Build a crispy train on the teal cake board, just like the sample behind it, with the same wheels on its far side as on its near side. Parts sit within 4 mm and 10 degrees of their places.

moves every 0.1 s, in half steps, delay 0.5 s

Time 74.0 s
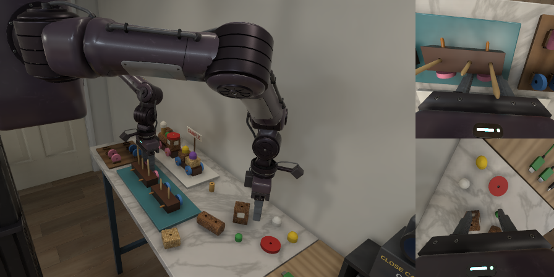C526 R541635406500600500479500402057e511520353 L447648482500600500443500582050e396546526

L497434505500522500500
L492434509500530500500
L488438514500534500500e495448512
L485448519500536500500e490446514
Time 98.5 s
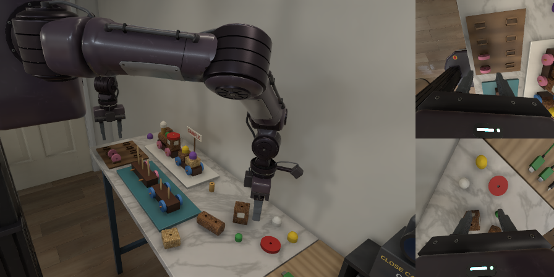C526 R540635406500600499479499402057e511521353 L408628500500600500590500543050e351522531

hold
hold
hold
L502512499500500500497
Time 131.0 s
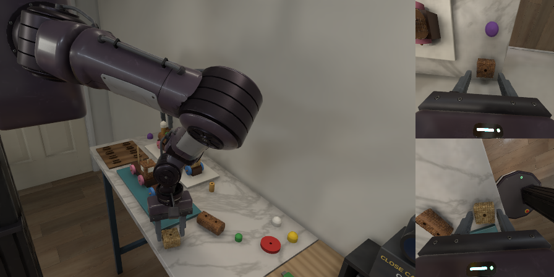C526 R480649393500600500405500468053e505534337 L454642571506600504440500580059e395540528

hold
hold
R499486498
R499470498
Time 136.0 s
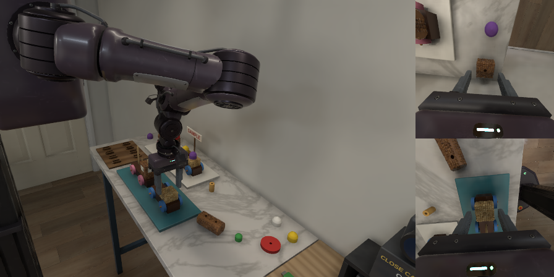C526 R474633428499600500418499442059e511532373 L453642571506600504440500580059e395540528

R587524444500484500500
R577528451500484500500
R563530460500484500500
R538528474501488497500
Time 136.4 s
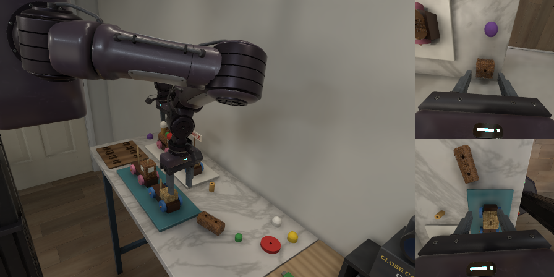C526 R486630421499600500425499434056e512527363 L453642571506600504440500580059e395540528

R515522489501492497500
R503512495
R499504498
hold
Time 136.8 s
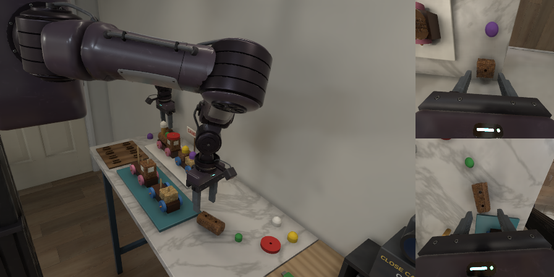C526 R504636410499600499434498425056e510525350 L453641571506600504440500580059e395540528

hold
R498508501500500500497
R497520503500502500496
R498530501
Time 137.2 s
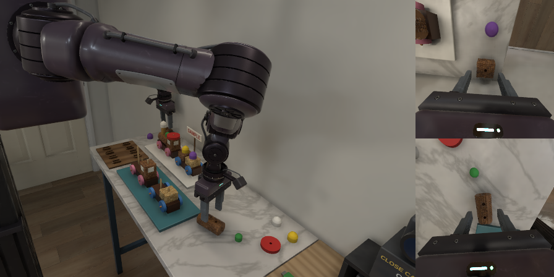C526 R508640408499600500438499422056e510527348 L453641571506600504440500580059e395540528

R500534500
R497532499
R497524499502500499497
R499512498
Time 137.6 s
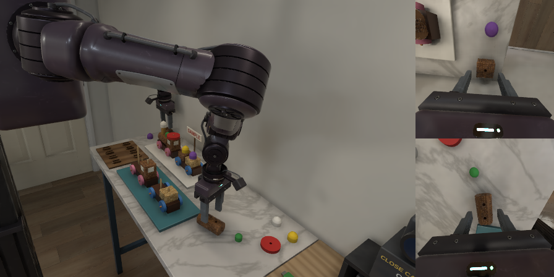C526 R508642408499600500438499422056e510527348 L453641571506600504440500580059e395540528

R499504496499500498497
R497500499
R497498499500500500497
hold
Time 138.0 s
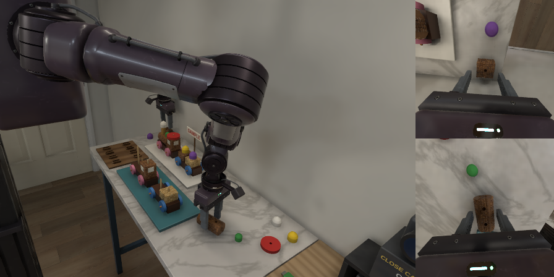C526 R508649409499600500437499422048e510531351 L453642571506600504440500580059e395540528

R499498498500500500497
hold
hold
hold
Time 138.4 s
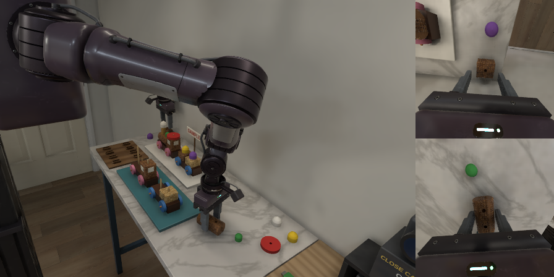C526 R508651409500600500437500422043e510532352 L453641571506600504440500580059e395540528

R498486501502500499500e503488501
R498470501
R499452498
R496442499
R481444514500504500500
R466454531500508500500
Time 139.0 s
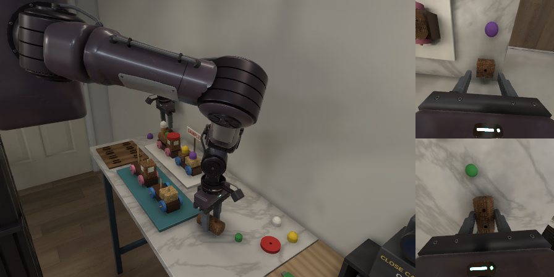C526 R508650409500600500437500422042e510532352 L453641571506600504440500580059e395540528

R448460549500510500500
R436460564500510500500e513492563
R429462568500508500500
R427464569500506500500
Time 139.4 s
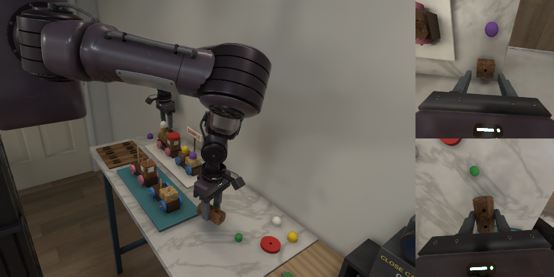C526 R507640409500600501437501423042e510527348 L453641571506600504440500580059e395540528

R427466569500506500500
R425468569500506500500
R427470569501506502500e490496595
R427470569501506502500e482492598
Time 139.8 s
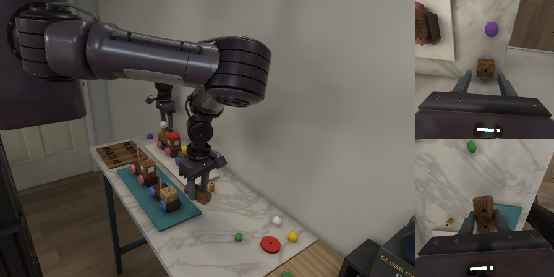C526 R496631421500600501431501427042e511525356 L453641571506600504440500580059e395540528

R428472570500506500500e475480602
R427474569500506500500e467474602
R428474570500506500500e459466598
R428474570501506502500e452474590
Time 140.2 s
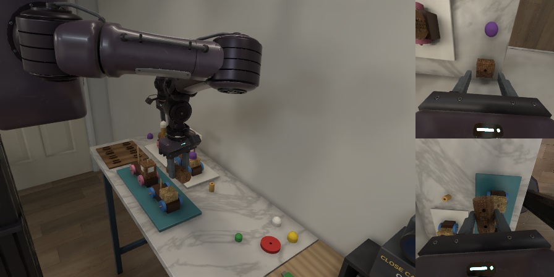C526 R479623437501600501428501431042e512526374 L453642571506600504440500580059e395540528

R427478569501506502500e449488580
R428482566502508499500e441480579
R435488560502508499500e436486572
R446496550500508500500e451502553
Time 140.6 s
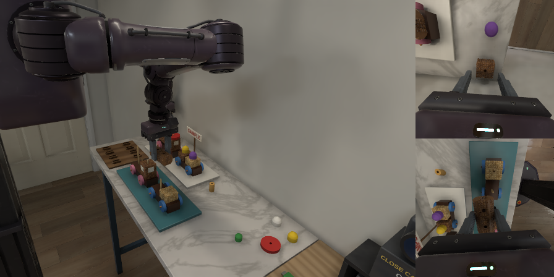C526 R463618453500600500425500434042e506521397 L453642571506600504440500580059e395540528

R469508528501508502500e466512531
R488516510e487512512
R497512499502502499500
hold
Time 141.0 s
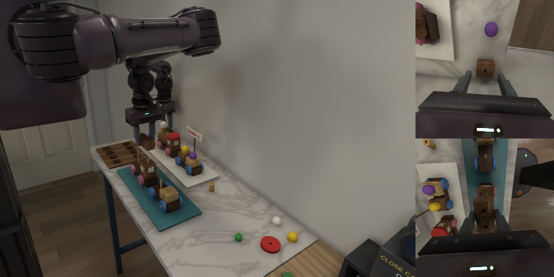C526 R447613469500600501421501439042e494516416 L453641572506600504440500580059e395540528

hold
hold
R499508498
R502518499498502501500
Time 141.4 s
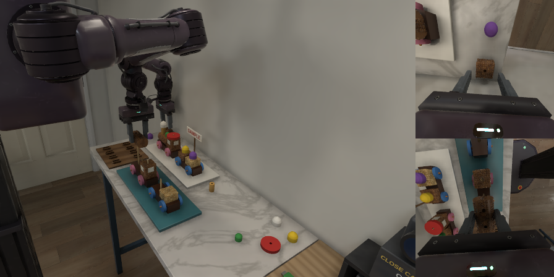C526 R441616475500600500418500442042e487517423 L453642571506600504440500580059e395540528

R504518499
R501518497
R501520496
R499522496
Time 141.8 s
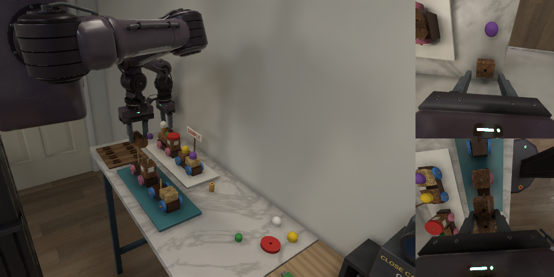C526 R441616475500600501418501442042e486518424 L453641571506600504440500580059e394540528

R499526496
R499532496
R501534497
R499534498
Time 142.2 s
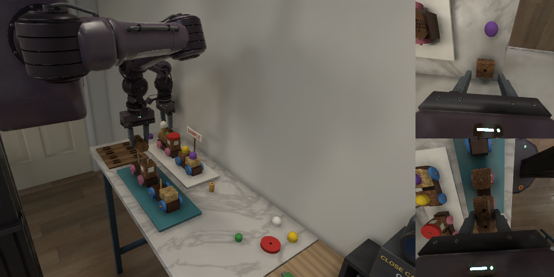C526 R441621475500600500418500443042e486520424 L453642571506600504440500580059e394540528

R499534496
R499532496
R499532498e496536495
R499528498e496536495
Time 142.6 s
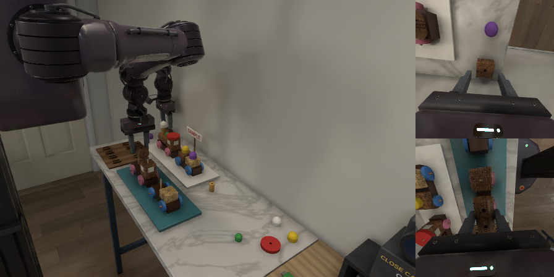C526 R441627475500600500418500443042e485524425 L453642571506600504440500580059e394540528

R501522496
R499516496
hold
R499500498
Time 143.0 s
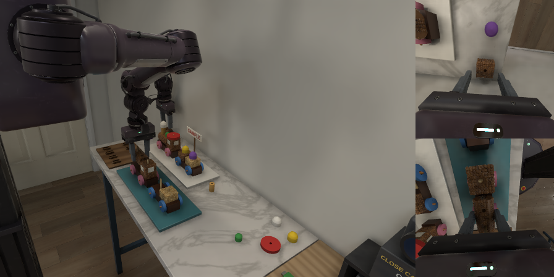C526 R441635475500600500418500443042e483529426 L453642571506600504440500580059e394540528

hold
hold
hold
hold
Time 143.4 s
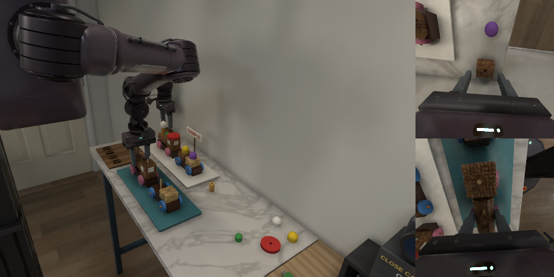C526 R441640475500600500418500443042e483534425 L453642571506600504440500580059e395540528

R501498496
R502498493
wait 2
R501498496500500500514 L496506495500500500497
L496516495
L496526495
L498528494502500499500
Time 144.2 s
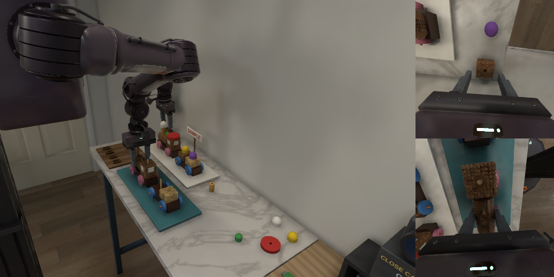C526 R442640475500600500418500443042e483535425 L453642572506600504440500580059e395540528

L498526494502500499497
L497520497
R497500499 L497508497500500500497
hold
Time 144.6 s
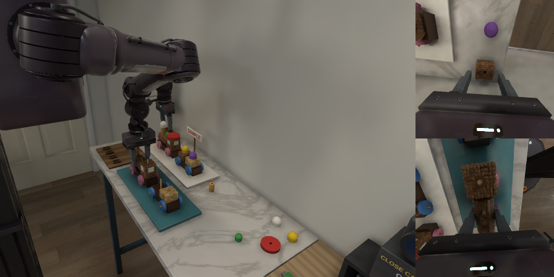C526 R442640475500600500418500443042e483535425 L453644571506600504440500580059e396541528

L496496495500500500497
hold
L497496497502500499497
hold
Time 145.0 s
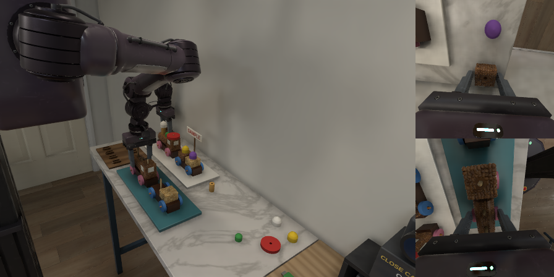C526 R442640474500600500418500443056e483534425 L453650571506600504440500580053e398545525

L498498494
hold
hold
R501484497 L498484494
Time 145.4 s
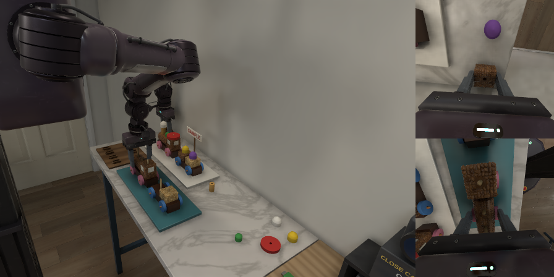C526 R442640474500600500418500443056e483535425 L453650571506600504440500580047e399545525

R501468496 L498468494
R501450496 L497450497
R508438491500500500497 L498436494500502500500e488466516
R529440479 L497428490500510500500
R553450463 L499426484500520500500
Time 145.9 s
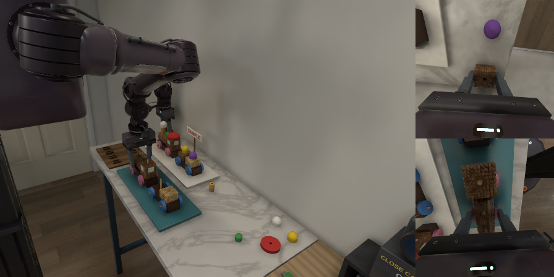C526 R442640474500600500418500443056e483535425 L453650571506600505440500580045e398545525

R575464452 L503426468499526503500
R586476446500498500497e554470437 L506424452498530501500
R589488443e550472430 L507430433500532500500
R587492442500500500497e547480427 L506440419500534500500
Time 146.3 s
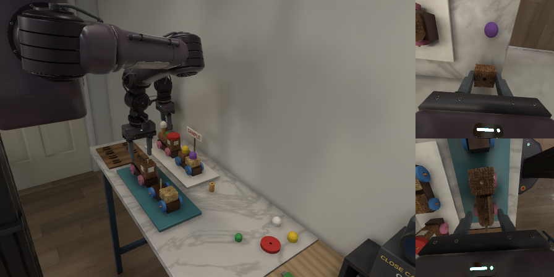C526 R443630474500600500418500443056e486529423 L453641571506600505441500581045e393539529

R587498442e540486425 L507452406500532500500
R589502441500500500497e531490425 L505464400498530501500
R591502443e526488427 L512470396498530501500
R589506443e521490431 L511478394500528500500e513484500
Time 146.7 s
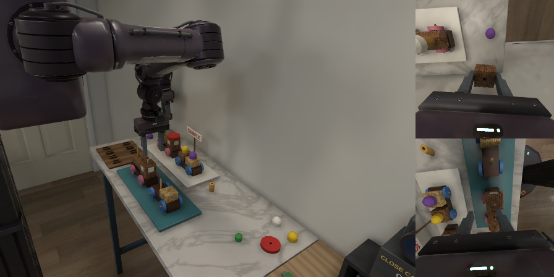C526 R458622465500600500418500443050e498522411 L454625565507600503457500590045e386531533

R589508443 L511484392500526500500e523476499
R589508443 L511488392498526501500e530476497
R589510443 L509494393498526501500e536488495
R589512443500500500497 L509496393500524500500e544492493
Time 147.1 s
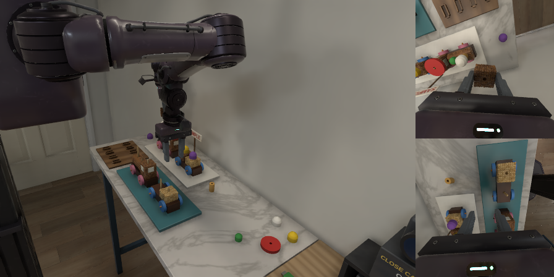C526 R478621453500600500418500443044e507518393 L456614546507600501480500598045e380527534

R589514443 L509502393500524500500e553486490
R589512443 L509502393500524500500e560486486
R587514444499500498500 L509504393498524501500
R588516446 L509508393498526501500
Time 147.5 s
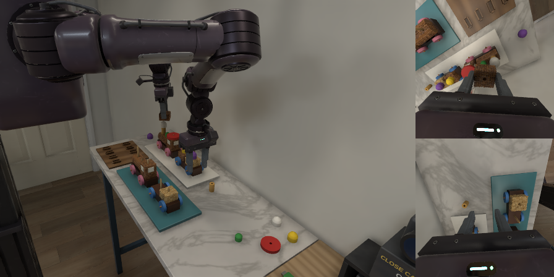C526 R498623441500600500418500443044e511516378 L458610522507600500501500600045e383523534

R588518446 L507512395500526500500
R586518446e501526483 L508512397500526500500
R585520444e500528492 L509514395497526499500
R585520444 L509516395497528499500
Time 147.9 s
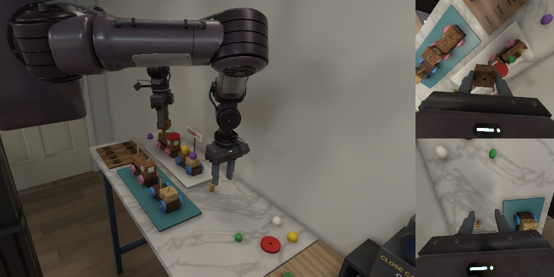C526 R518626429499600500418499443044e512516366 L461611499507600499520500598045e393520532

R585520449e500530515 L508518397500532500500e572512448
R583524449e499538525 L505522402500534500500e572512440
R575528452 L504524411500534500500e558516444
R563528460499498498500e497546543 L504524425499534498500e549516449
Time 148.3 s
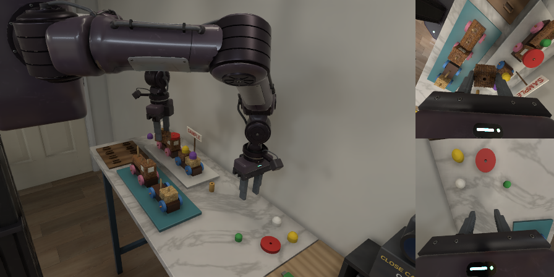C526 R538630417500600500418500442041e512519360 L463613476506600497539500592045e408523526

R539524477e495544539 L502520447499534498500
R514520490 L498518465498532501500
R499510498 L497518482498522501500
L496514495499512498500
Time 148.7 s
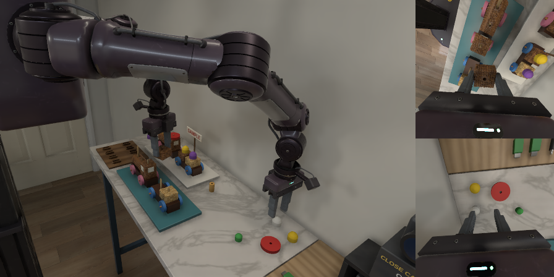C526 R558636405499600500418500442041e512525362 L466618453505600496559500580045e424526514

R496496499 L496508499
hold
hold
L498498501
